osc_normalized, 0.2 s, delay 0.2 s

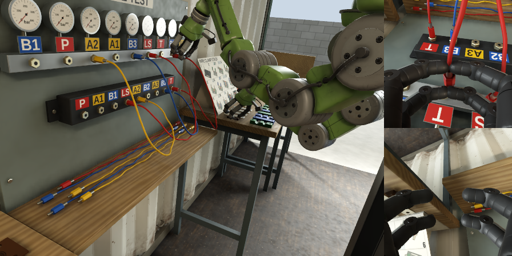R 457 -380 107, 46 -18 -87, 38 93 0, 32, tips 18 -24 131, 18 24 131, -18 24 131, -18 -24 131. L 631 -157 353, 49 -18 -85, 3 98 -19, 0, tips 19 9 131, 18 -7 131, -18 -6 131, -18 5 131. Base. Camera 176 708 452, 37 -86 -36, -90 -43 10

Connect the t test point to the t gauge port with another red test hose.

[0.000, 0.000, 0.000, 0.000, 0.000, 0.000, 0.49, 0.000, 0.000, 0.000, 0.000, 0.000, 0.000, 0.000, 0.000, 0.000, 0.000, 0.000, 0.000, 0.042, -0.001, -0.002, 0.000, 0.000, 0.000, 1.00, 0.000, -0.013, -0.012, 0.000, 0.025, -0.018, 0.000, 0.025, -0.019, 0.000, -0.025, -0.019, 0.000, 0.000, 0.000]
